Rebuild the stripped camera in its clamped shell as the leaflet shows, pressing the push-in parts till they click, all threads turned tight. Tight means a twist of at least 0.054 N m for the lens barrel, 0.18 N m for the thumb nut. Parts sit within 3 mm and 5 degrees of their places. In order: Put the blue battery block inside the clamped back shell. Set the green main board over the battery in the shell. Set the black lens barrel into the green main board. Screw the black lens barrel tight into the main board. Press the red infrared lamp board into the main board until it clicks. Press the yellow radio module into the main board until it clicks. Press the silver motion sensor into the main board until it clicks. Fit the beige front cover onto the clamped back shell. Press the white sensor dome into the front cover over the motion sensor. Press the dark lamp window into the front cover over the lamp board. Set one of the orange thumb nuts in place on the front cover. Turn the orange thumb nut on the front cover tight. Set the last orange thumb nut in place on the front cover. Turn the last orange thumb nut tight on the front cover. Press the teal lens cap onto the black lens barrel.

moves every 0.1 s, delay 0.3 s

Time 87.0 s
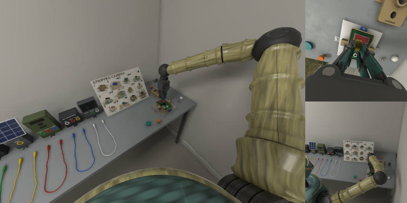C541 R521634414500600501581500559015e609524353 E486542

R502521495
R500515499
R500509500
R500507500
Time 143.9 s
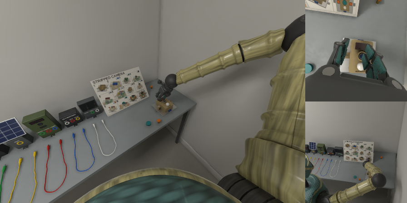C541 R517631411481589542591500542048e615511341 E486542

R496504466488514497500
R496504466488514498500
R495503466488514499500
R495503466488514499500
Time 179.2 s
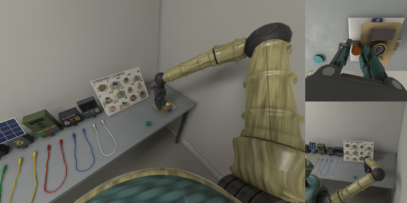C541 R513644406500600500591500542032e601522356 E486542

R500500500500448500500
R500500500500449500500
R500500499500449500500
R499500499500449500500
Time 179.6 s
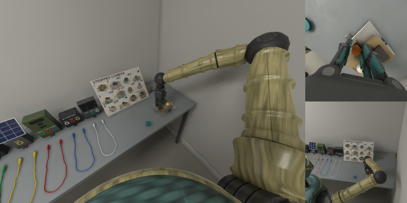C541 R514645406500600500543500590032e606528356 E486542

R499500500500449500500
R500500500500449500500
R500500500500448500500
R500500500500449500500
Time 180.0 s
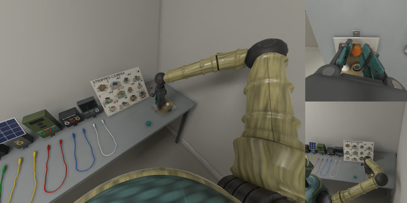C541 R513644406500600500458500591032e610533357 E486542

R499500500500449499500
R499500500500449499500
R500500500500450500500
R500500500500466500500
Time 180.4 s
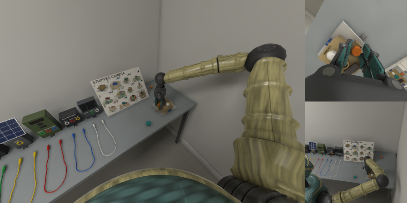C541 R514645406500600500406500534032e612537357 E486542

R500500499500487500500
hold
hold
R500500500500500500484
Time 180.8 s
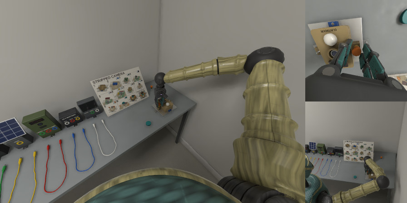C541 R513645406500600500403500476032e613540357 E486542

hold
hold
hold
R500500500500502500500
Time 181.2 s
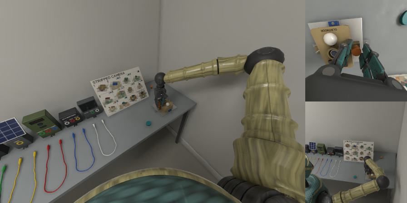C541 R514645406500600500403500475025e613540357 E486542

R500500500500518500492
R500500500500538500500
R500500500500548500500
R500500500500551500500
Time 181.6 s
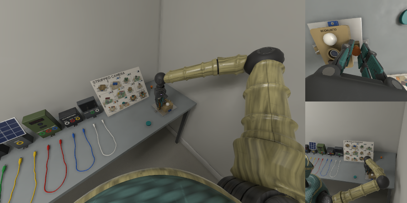C541 R513645406500600500402500480022e613540357 E486542

R500500500500552500500
R500500500500551500500
R500500500500551500500
R500500500500551500500
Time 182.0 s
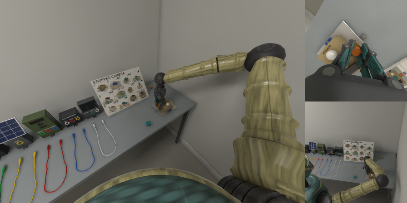C541 R513645406500600500414500550022e612537357 E486542

R501500500500551500500
R501500500500551500500
R501500499500551500500
R500500499500552500500
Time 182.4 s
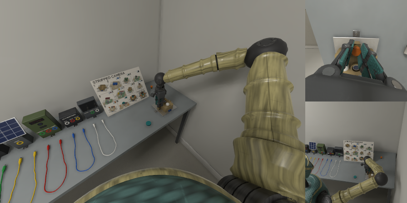C541 R513645406500600500464500593022e609533357 E486542

R500500499500551500500
R500500499500551500500
R500500499500551500500
R500500499499552500500
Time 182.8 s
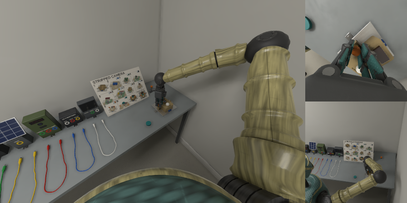C541 R513645406500600500541500591022e606527356 E486542

R500500499499551501500
R500500499500551501500
R500500499500551500500
R500500499499552500500
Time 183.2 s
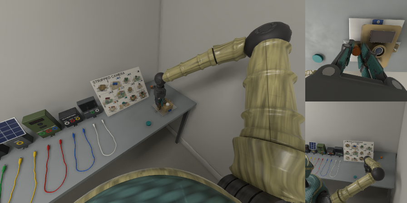C541 R513645406500600500593500536022e601521356 E486542

R500500498499552500500
R500500498499551500500
R500500498499551500500
R500501498499552500500
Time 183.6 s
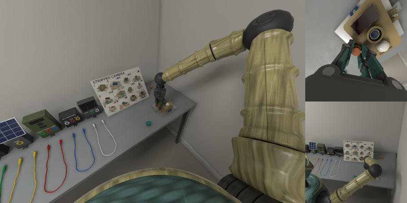C541 R514644406500600500587500452022e594514354 E486542

R500501498499552500500
R500501498499552500500
R500501498499552500500
R500501498499551500500
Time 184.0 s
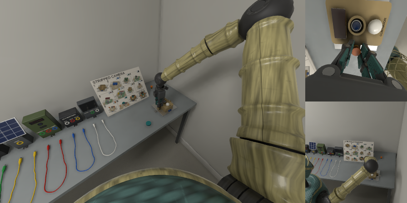C541 R514644406500600500528500404022e585505353 E486542

R500501498499535500500
hold
R500501498500504500500
hold
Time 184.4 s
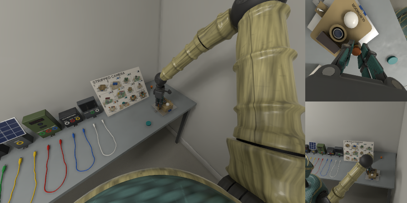C541 R514644406500600500457500410022e572497350 E486542

hold
R500501498499500500510
hold
hold
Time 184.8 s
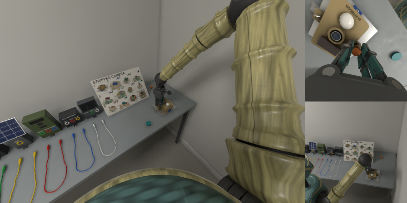C541 R513644406500600501451501413022e570496349 E486542

hold
hold
R500495500
R500486501
R500474506500497500500
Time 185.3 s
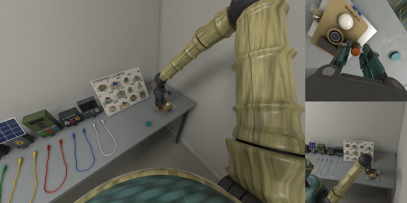C541 R514644406500600500451500413032e570496349 E486542

R502465515500494500515
R506472529500489500500
R509488541500484500500
R509499548500482500500
